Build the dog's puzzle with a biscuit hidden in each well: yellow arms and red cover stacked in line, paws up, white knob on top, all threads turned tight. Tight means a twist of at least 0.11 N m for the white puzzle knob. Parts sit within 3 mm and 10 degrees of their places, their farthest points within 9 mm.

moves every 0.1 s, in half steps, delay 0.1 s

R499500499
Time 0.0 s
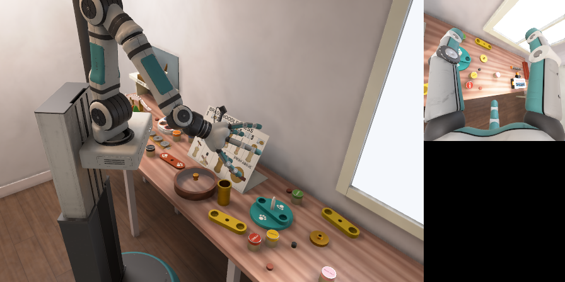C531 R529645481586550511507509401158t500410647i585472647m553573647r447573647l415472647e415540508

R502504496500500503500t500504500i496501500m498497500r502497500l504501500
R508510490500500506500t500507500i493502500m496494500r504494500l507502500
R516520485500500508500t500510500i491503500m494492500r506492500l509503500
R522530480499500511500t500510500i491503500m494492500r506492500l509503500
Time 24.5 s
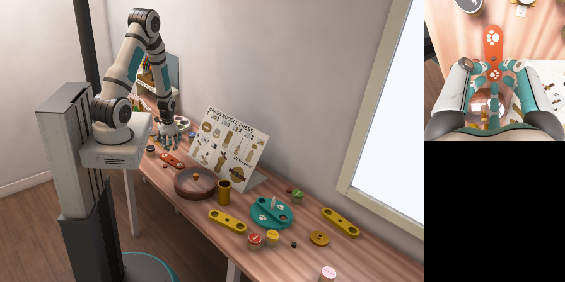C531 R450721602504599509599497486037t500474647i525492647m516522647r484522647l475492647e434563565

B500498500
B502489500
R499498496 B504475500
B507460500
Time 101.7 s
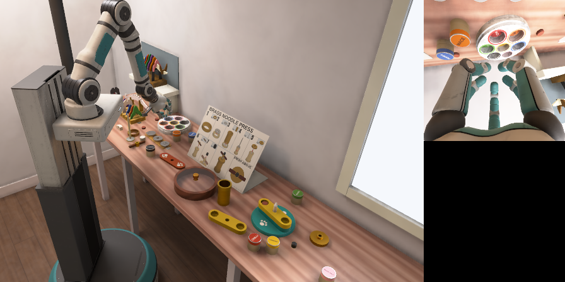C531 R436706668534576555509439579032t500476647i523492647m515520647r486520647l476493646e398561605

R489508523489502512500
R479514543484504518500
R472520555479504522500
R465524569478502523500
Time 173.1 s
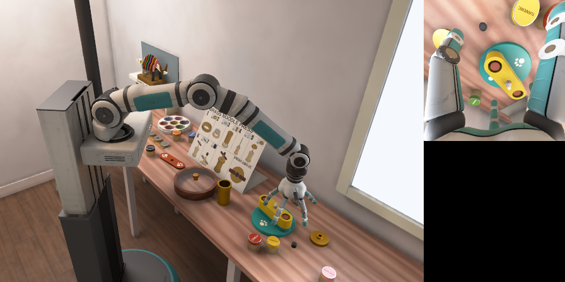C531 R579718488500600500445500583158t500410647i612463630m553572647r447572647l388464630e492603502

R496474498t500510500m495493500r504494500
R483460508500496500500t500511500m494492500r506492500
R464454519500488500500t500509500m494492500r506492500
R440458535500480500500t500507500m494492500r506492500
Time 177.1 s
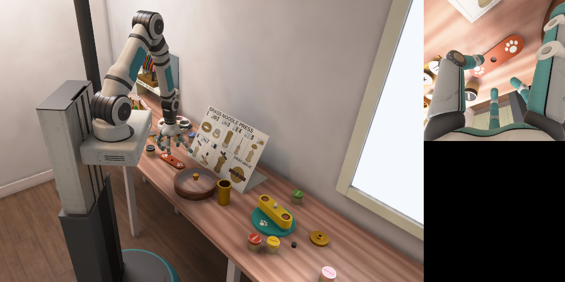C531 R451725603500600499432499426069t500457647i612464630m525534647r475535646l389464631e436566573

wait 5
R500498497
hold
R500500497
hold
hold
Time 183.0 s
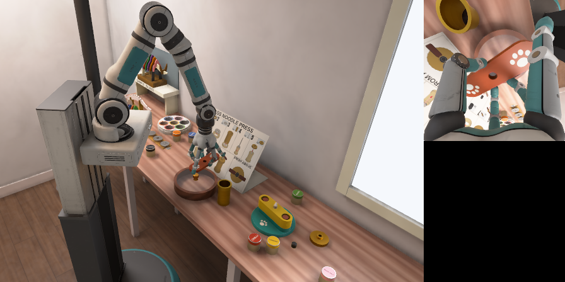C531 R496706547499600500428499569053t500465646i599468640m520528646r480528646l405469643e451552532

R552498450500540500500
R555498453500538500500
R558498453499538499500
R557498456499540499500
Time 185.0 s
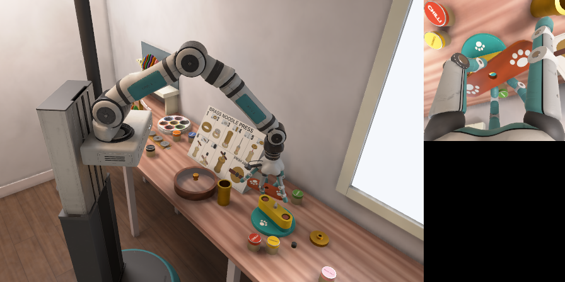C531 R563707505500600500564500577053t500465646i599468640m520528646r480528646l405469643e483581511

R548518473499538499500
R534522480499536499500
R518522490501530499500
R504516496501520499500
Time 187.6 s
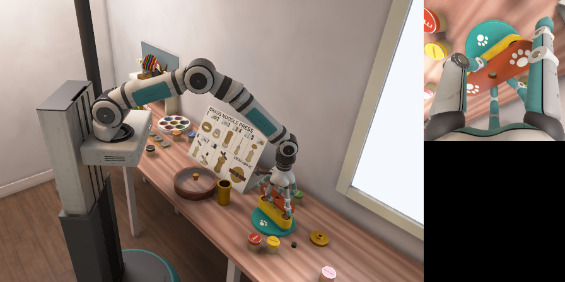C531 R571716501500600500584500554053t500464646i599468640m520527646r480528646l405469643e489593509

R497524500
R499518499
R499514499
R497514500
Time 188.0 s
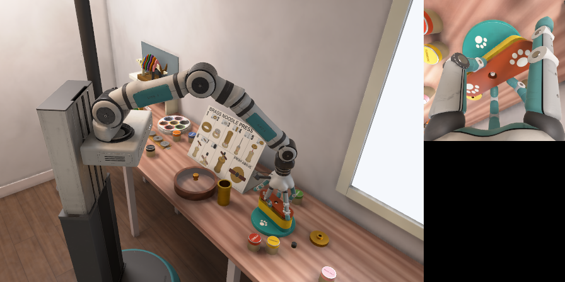C531 R571721501500600500584500554053t500464646i599468640m520527646r480528646l405469643e491596509

R497516500
R499514499
hold
R497500497m498485495
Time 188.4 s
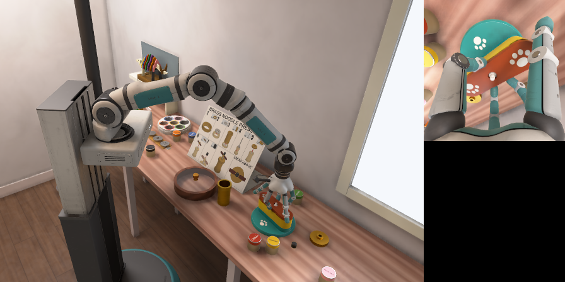C531 R571724502500600500584500554053t500464646i599468640m520527646r480528646l405469643e491598509

hold
hold
R497500500t500514495i501500500m497490497r502492497l496499498
Rt500505498m499496499r500497499l499500499
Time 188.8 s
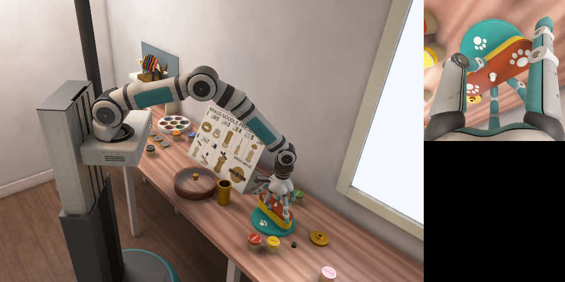C531 R571725501500600500584500554053t500464646i599468640m521527646r480528646l405469643e491598508

Rt500499500m501500500r499500500l501500500
Rm501500500r499500500
Ri499500501m501500500r499501500l500500501
R499496499t500499500i500500501m501501500l498500499
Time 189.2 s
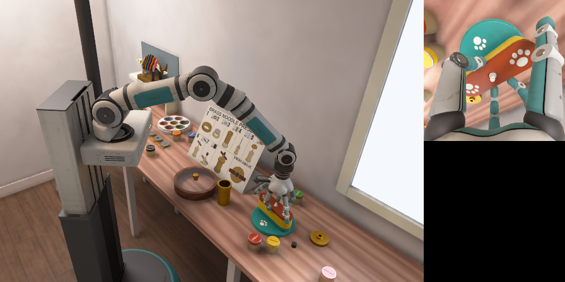C531 R571725502500600500584500554056t500462647i600468640m521528647r479529646l405469643e492598508

R499482499t500497500i502499499m503503500r497503500l496499498
R499466499t500494500i506498496m505506500r496505500l492497495
R496468498t500496500m504505500l489496492
R496482498t500499500i505498496m502503500l490497492
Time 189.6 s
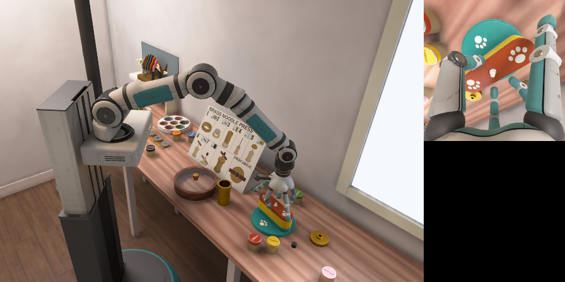C531 R571720501500600500584500554068t500457647i603466638m525533647r476533646l398467638e490595509

R499494499i504499497
Ri504499497l494498494
Ri504499496l496499497
Ri504499496l496498497
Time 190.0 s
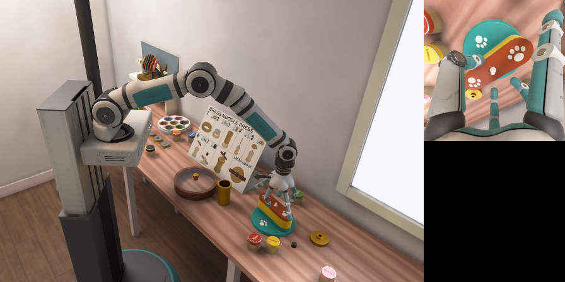C531 R571720501500600500584500554069t500458647i606465635m525534647r475534646l392465634e490595509

Ri506498495l496498496
Rt500493502i503499497m504506502r496506502l501500500
Rt500478504i494502504m513518504r487518504l510503507
Rt500463502i483505510m521530502r478530502l518506512
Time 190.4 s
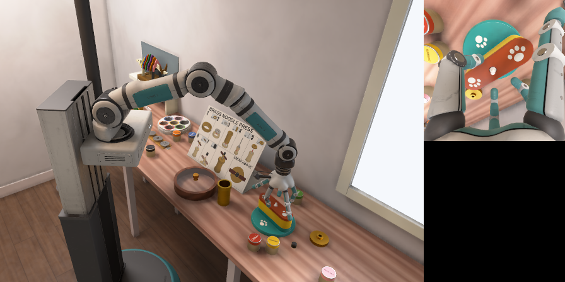C531 R571720501500600500584500554084t500449649i605466636m530540649r470541649l395466636e490595509

Rt500465498i481506510m523532497r477532498l519506510
Rt500473495l513504505
hold
Ri498501501l501501500
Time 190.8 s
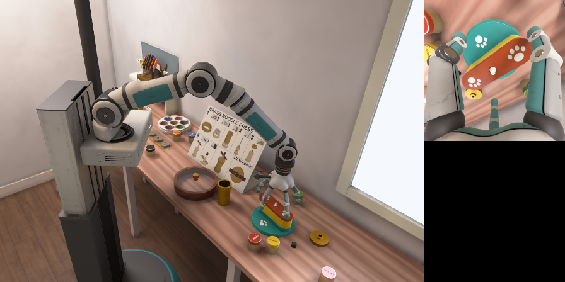C531 R571720501500600500584500554157t500413647i587472646m551570647r449570648l415472647e490595509

Rt500498500
hold
R497494500t500506500i497501500m499498500r501499499l502501500
R497482500t500511500i494502500m496495500r503496500l505502500
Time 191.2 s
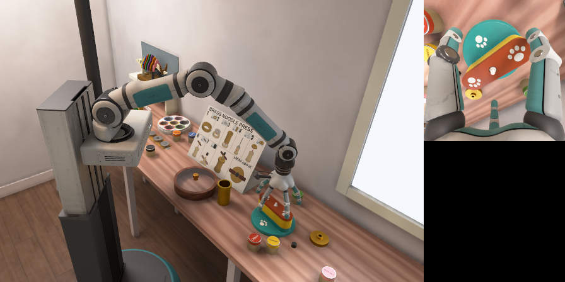C531 R571719501500600500584500554158t500411647i585472647m552572646r448572647l415473647e490594509

R496468501t500512500i492503500m495493500r504494500l508502500
R483454508500494500500t500510500i491503500m494492500r505493500l509503500
R466446520500490500500t500507500i490503500m494492500r506492500l510503500
R441448537500484500500t500505500i490503500m494492500r506491500l510503500
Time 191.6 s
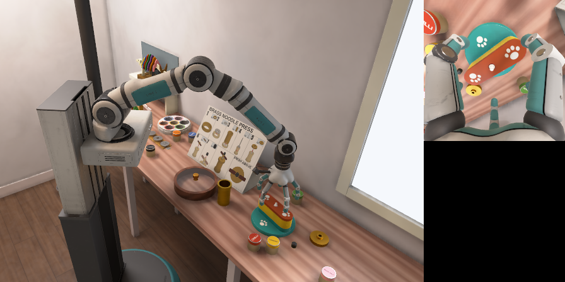C531 R569712503500600500582500557140t500424647i575476647m546563647r453565647l424476647e488590509

R422460551500480500500t500504500i490503500m493491500r506491500l510503500
R411476559500480500500t500505500i490503500m493491500r507491500l510503500
R408486562500480500500t500506500i489503500m493491500r507491500l510503500
R408494562500478503500t500507500i489504500m493491500r507491500l510503500
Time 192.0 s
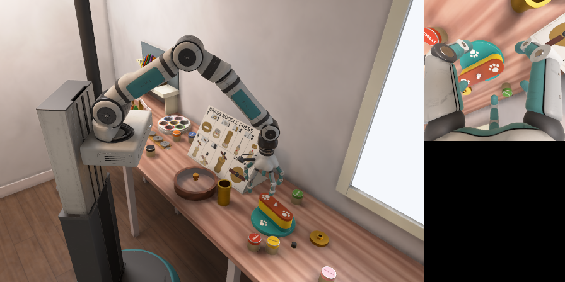C531 R553705514501600500574499567118t500430647i563479647m538553647r461554647l436479647e479574514

R406496560500478503500t500507500i489504500m493491500r507491500l510503500
R406498560501480501500t500508500i489504500m493490500r507491500l511504500
R406498560500480500500t500508500i489503500m493490500r507491500l511504500
R406498560500480500500t500508500i489503500m493490500r507490500l511504500
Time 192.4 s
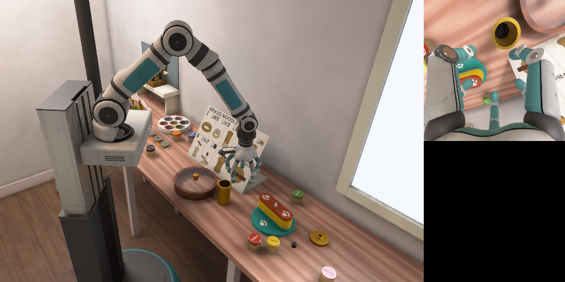C531 R531705529500600499561500579091t500441647i549484647m529540647r470542647l450484647e467562522

R408498559501480501500t500509500i489504500m493490500r507490500l511503500
R408498559501478501500t500510500i488504500m493490500r507490500l511503500
R409498560501478501500t500511500i488504500m493490500r507490500l511504500
R408498562501480501500t500511500i489504500m496494500r507490500l512504500
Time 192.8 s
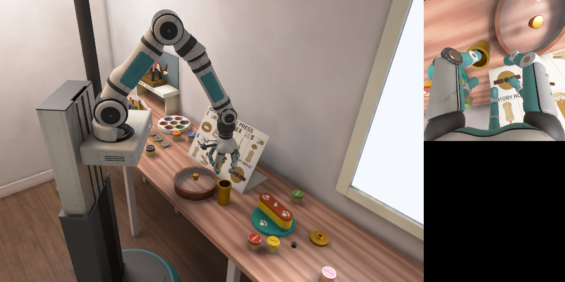C531 R514705541500600499549500587068t500451647i537488647m522530647r477532647l461487647e460557527

R406498560501480501500t500511500i495502500m497496500r503495500l506502500
R408498562500480500500t500511500i496501500m498497500r503496500l506502500
R409498563500478500500t500511500
R412498566501478501500t500502499i494502498m497496498r503495498l506502498
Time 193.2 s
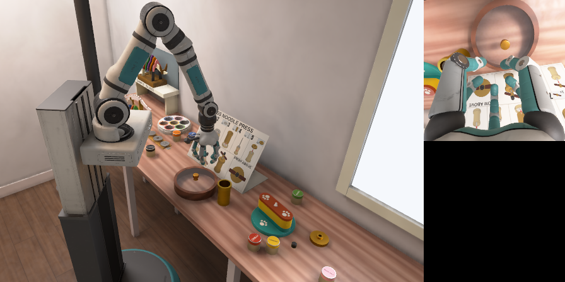C531 R492705556501600499534501594046t500466647i529491647m518524647r482524647l471491647e449552536

R413500568501480501500t500506497i488504495m493490495r507490495l512504495
R416498571501480501500t500503500i499500500m500499500r500500499l500500499
R418498574501480501500t500505499i497501499m498497499r502497499l504501499
R420498575501480501500t500508497i492503496m495493496r505493496l509503496
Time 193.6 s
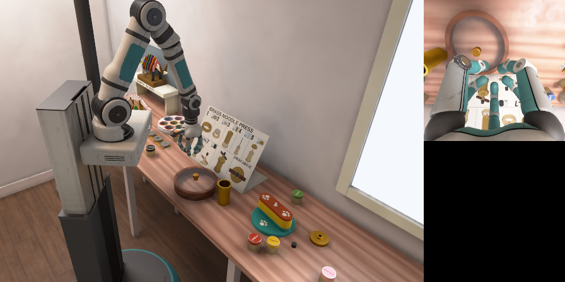C531 R474705572500600499519501598036t500471646i523492645m515520645r485520645l476492645e440550543

R422498578503478500500t500500501i504499502m502504502r498504502l496499502
R425498581503478500500
R428498584501480501500
R429500586501480501500r497503501
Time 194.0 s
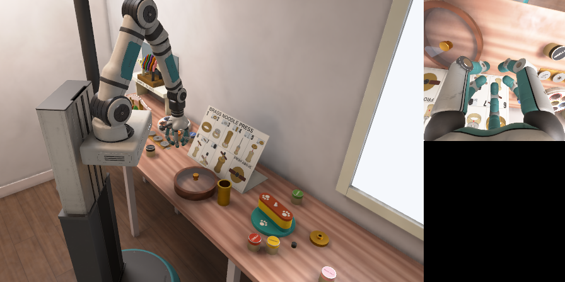C531 R460705587501600499505501600038t500472646i525492646m516522646r485522646l475492646e434550549

R430500587501480501500i502499500m501501500
R430498587501480501500
R432498589501478501500
R432498586501478501500
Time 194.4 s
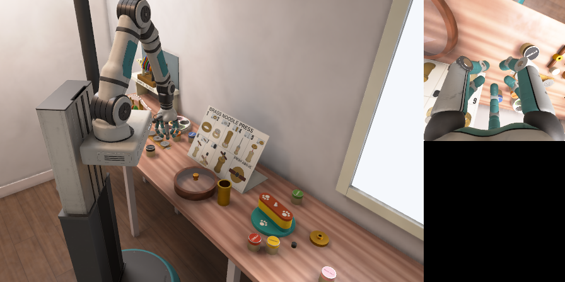C531 R443705607501600499488501599041t500471647i528491647m517523647r483523646l473491647e425554560

R432498586501480501500
R432498586501480501500
R432500586501480501500
R432500586501478501500
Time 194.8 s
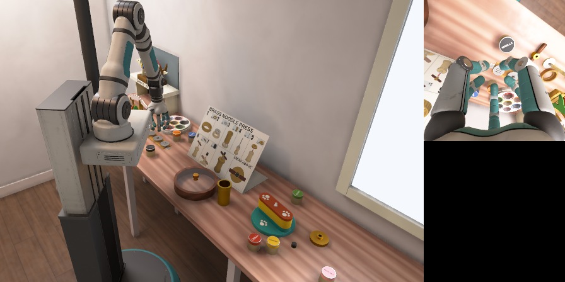C531 R431705624501600499475501597041t500471647i528491647m517523647r483523646l473491647e420557567

R432500586501478501500
R432504583501480501500
R432512583501480501500
R435528580501480501500
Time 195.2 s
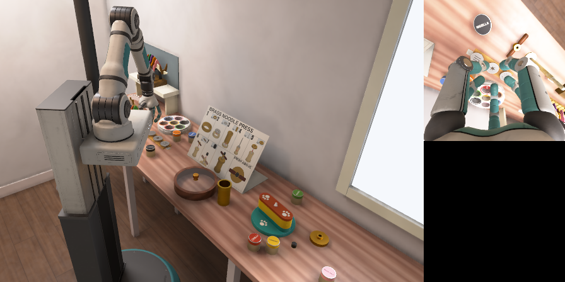C531 R416706642500600499460501592041t500471647i528491647m517523647r483523646l473491647e413563576

R442542573501478501500
R456556553501478501500
R471562534503480500500
R486556515503484500500
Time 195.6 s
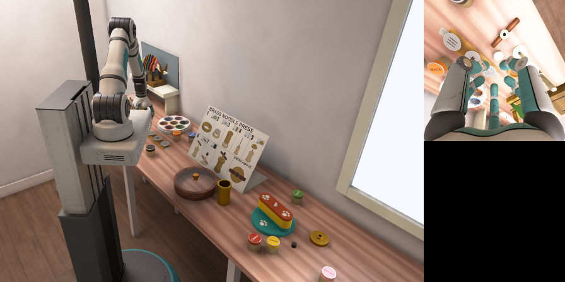C531 R404718657500600499445501583041t500471647i528491647m517523647r483523646l473491647e406579589

R497542506501488501500
R501522499501492501500
hold
hold
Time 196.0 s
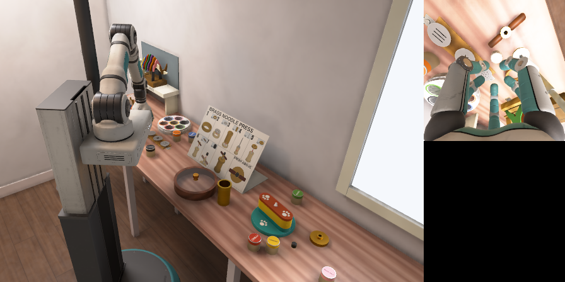C531 R404724658500600500440500580041t500471647i528491647m517523647r483523646l473491647e406583592

hold
R501500499
hold
hold
hold
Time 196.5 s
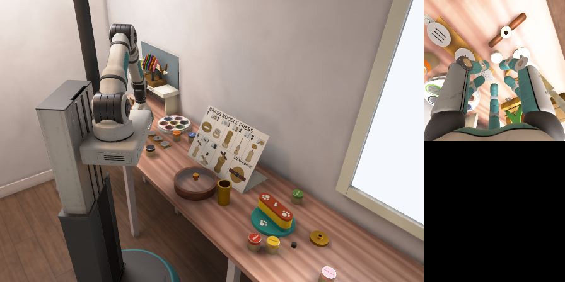C531 R404724658500600500440500580041t500471647i528491647m517523647r483523646l473491647e406583592

hold
hold
R504498496
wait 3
R499520496496496501500
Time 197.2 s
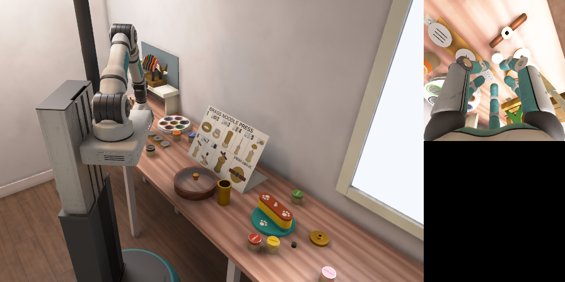C531 R404724658500600500440500580041t500471647i528491647m517523647r483523646l473491647e406583592

R499542493493490504500
R499558493496488504500
R497556494500486503500
R496552493503488500500
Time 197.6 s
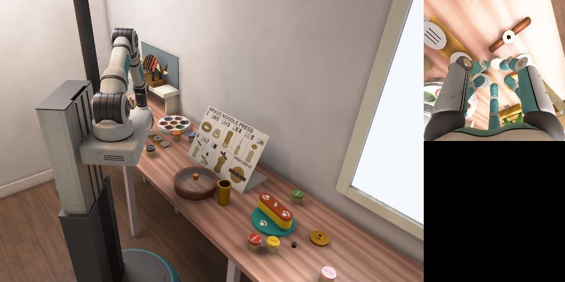C531 R404731657498600497435501576041t500471647i528491647m517523647r483523646l473491647e407589595

R496542493506490497500
R499528496504492496500
R500516497504496496500
R501506499
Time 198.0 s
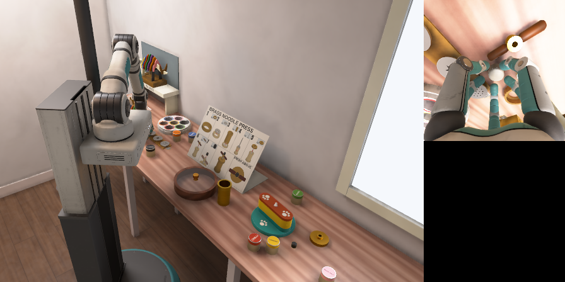C531 R403741657500600499429501571041t500471647i528491647m517523647r483523646l473491647e405595598

hold
hold
Rt500502500i498501500m499499500r501499500l502500500
Rt500506500i495502500m497496500r503496500l505501500
Rt500509500i492503500m495493500r505494500l509503500
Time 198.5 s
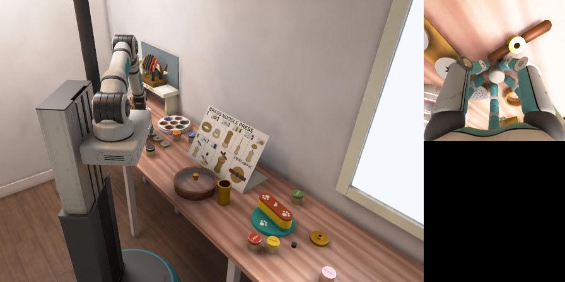C531 R403742656500600500429500571040t500472647i527491647m517523647r483523646l473491647e405595598

Rt500510500i490503500m494491500r506492500l511504500
Rt500505500i494502500m497495500r503496500l506502500
Rt500502499i497501499m498497499r501499499l503501499
Rt500506496i492502495m495492495r505494496l508502495
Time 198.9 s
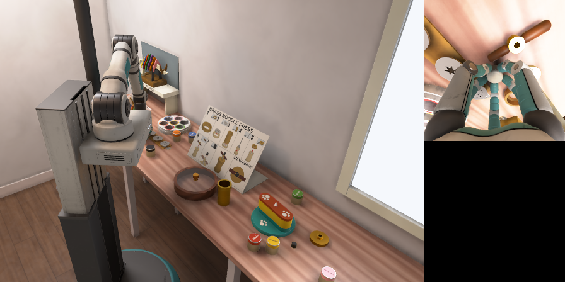C531 R403742656500600500429500571029t500479648i522493648m514519648r487518648l480493648e405595598

Rt500510494i486504492m491488492r508489493l514504492
R500498497t500512493i484505490m490485490r510487491l516505490
R500492497499500501500i484505491
R501484499497502503500i485505492m491486491r509488492
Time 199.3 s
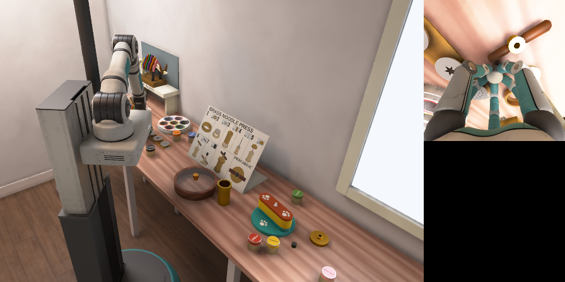C531 R403742656500600500429500571027t500480646i520494647m513518647r487518646l481494647e405595598

R503472500497506503500t500511495l515505492
R504460502496508504500
R504448502497512503500
R506442503500514500500
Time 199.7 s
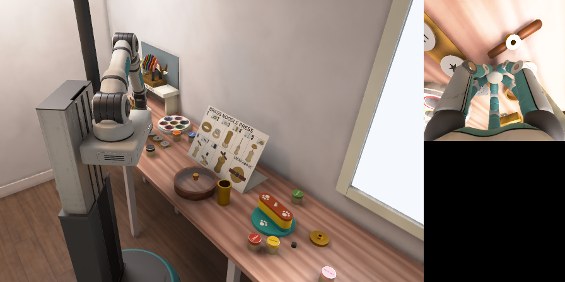C531 R404736657498600497433501574026t500480646i520494646m513518647r487517646l481493647e407590596

R504442502503512497500
R504448502504510496500
R501468501504508496500
R501488499
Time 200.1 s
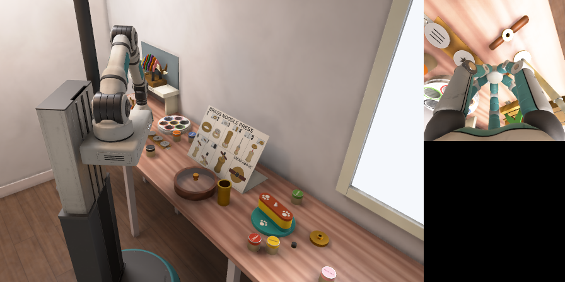C531 R404725658499600499439500579026t500480647i520494646m513518647r487517646l481493647e406584593

R500498497500500500500
R501498499
hold
hold
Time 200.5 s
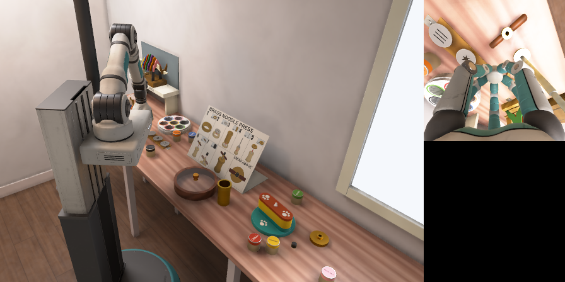C531 R404724658500600500440500580026t500480647i520494646m513518647r487517646l481493647e406583592

R500490497
R500478497
R504458496
R510442491
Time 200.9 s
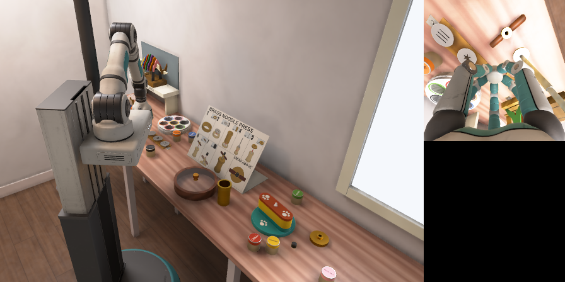C531 R404721658500600500440500580026t500480647i520494646m513518647r487517646l481493647e406581591

R525430474500498500500
R543428456500496500500
R561442442500494500500
R573460432500494500500i485504492l515506492
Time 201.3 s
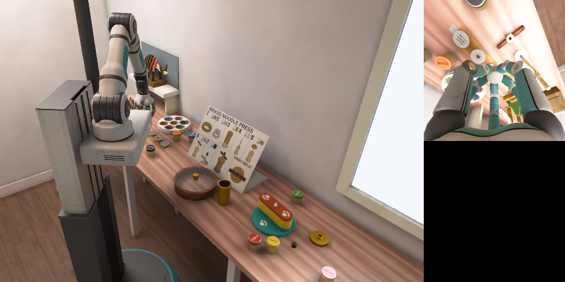C531 R411707651500600500438500579026t500480647i520494646m513518647r487517646l481493647e409570583

R577476428497494500500
R578486425497492500500
R579494423500492500500
R579498423500492500500
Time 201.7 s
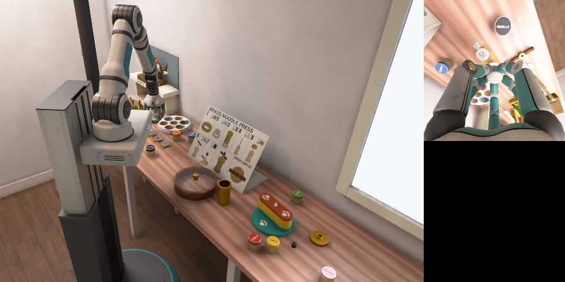C531 R427703636500600500434500575026t500480647i520493646m513518647r487517646l480494647e416561573

R579498423499492499500
R580498425499492499500
R580498425499494499500
R578498425499494499500
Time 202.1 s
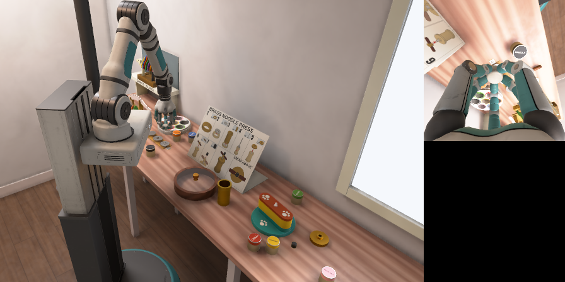C531 R446703618500600500430500571026t500480647i520493646m513518647r487517646l480494647e426556564

R578498425501492499500
R578500422500492500500
R579500423499494499500
R578498425499494499500
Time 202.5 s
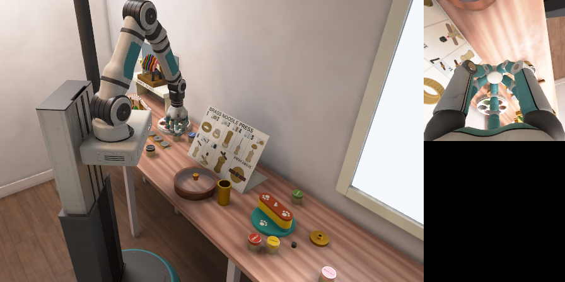C531 R463703602499600500426499567026t500480647i520493646m513518647r487517646l480494647e434554556

R578498425499492499500m492485491r510489493
R578498425499492499500
R578498425499492499500
R578498425499492499500
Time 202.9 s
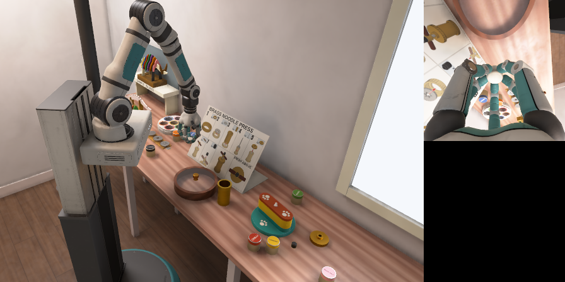C531 R478703589499600500423500564026t500480647i520493646m513518647r488518646l480494647e440553551

R578498425499492499500
R576498423499494499500
R576498423499494499500
R578498425500492497500
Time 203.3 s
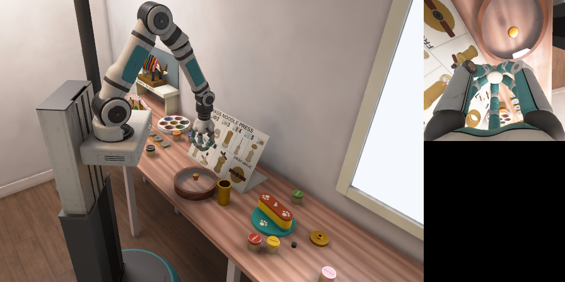C531 R497703571499600500419500559026t500480647i520493646m513518647r488518646l480494647e450554541

R578498425501492499500
R578498425500494500500
R576498423499494499500m491486491r508488493l515504492
R578498425499492499500
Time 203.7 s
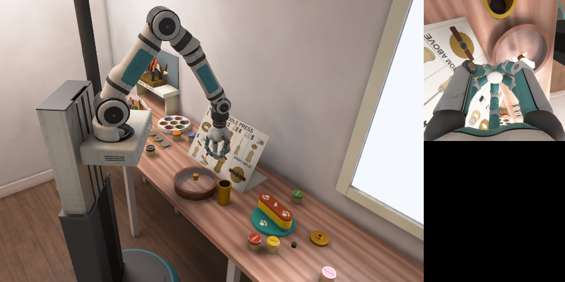C531 R514703555500600501416499554026t500480647i520493646m513518647r488518646l481494647e458557534

R576498423499492499500
R578498425499492499500
R578498425499492499500
R578498425499494499500
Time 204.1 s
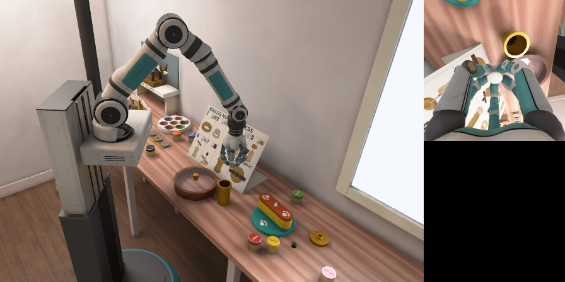C531 R531703539500600500413500549026t500480647i520493646m513518646r487517646l481493647e466562527

R576498423499494499500
R575498425500492500500
R575498425500492500500
R578498425500494497500
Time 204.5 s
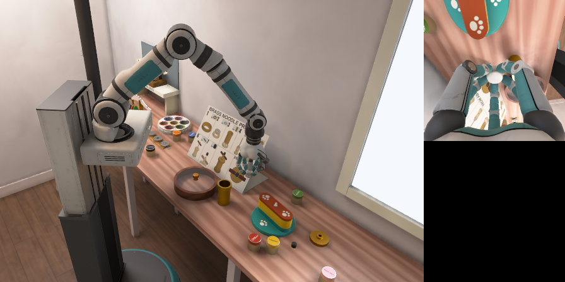C531 R547703523499600500410499544026t500480647i520493646m513518646r487517646l481493647e474569519

R578498425500492497500
R575498425499492499500
R567498431499494499500
R558498442499494499500
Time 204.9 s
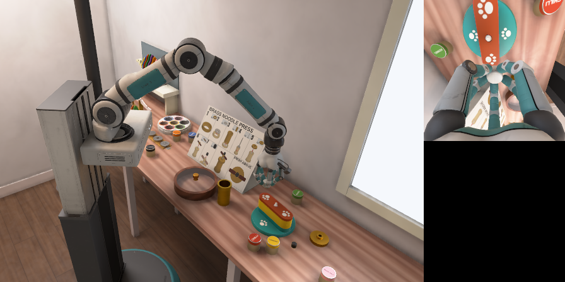C531 R562703509500600500408500540026t500480647i520493646m513518646r487517646l481493647e480576514

R543498456499494499500
R529498469500494500500
R514498485
hold
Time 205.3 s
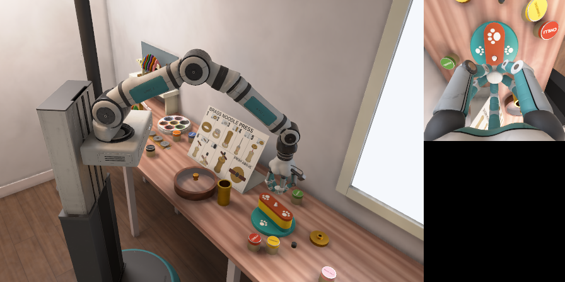C531 R571703501499600500407499536026t500480647i520493646m513518646r487517646l481493647e485584509

R499498499500500497500
hold
hold
hold
